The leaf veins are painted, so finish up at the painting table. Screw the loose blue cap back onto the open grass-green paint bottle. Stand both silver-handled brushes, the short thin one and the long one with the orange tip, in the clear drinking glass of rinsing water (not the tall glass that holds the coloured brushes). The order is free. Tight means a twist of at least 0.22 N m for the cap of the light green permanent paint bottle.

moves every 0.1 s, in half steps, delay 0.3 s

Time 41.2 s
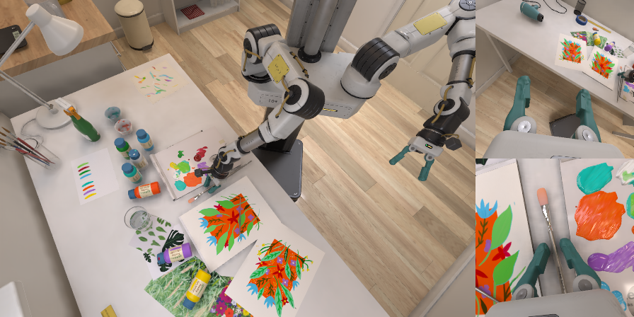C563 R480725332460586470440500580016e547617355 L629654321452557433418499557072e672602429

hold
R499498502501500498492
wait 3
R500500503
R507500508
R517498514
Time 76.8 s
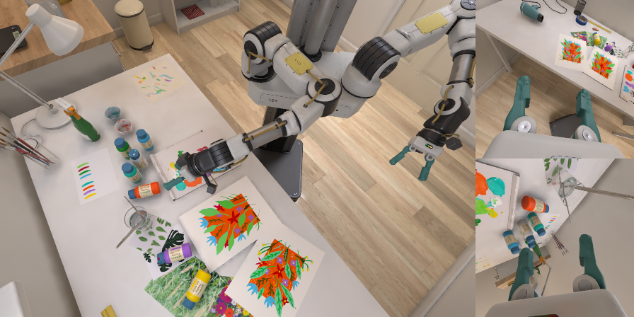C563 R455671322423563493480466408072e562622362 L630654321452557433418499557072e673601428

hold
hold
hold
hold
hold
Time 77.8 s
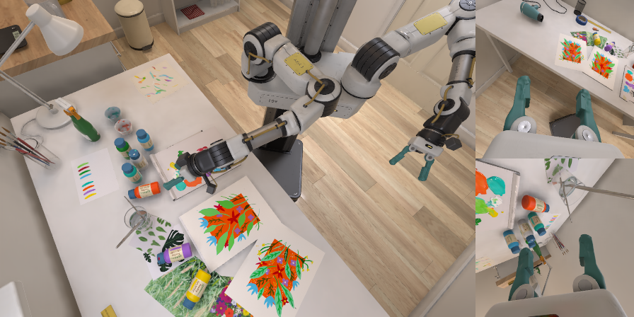C563 R455671322423563494480466408072e562622362 L629654321452557433418499557072e673602429

done
